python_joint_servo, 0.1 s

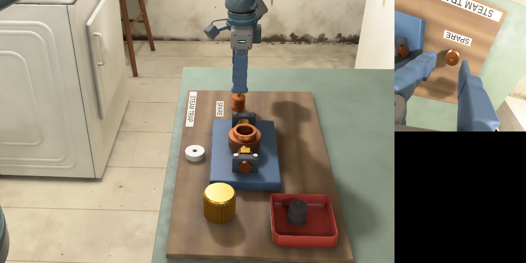R joints -39 65 50 0 65 35, 612 464 85, -1 -1 -100, -6 100 0, 46. Torso joints 302. Base. Camera 643 -634 691, -10 82 -57, 99 11 -2
arm.servo_j([-0.673, 1.141, 0.870, -0.001, 1.133, 0.614])
arm.gripper.move(0.046)
torso.move(0.302)
base.move(0.000, 0.000, 0.000)

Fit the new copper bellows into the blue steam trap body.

arm.servo_j([-0.673, 1.142, 0.867, 0.000, 1.134, 0.614])
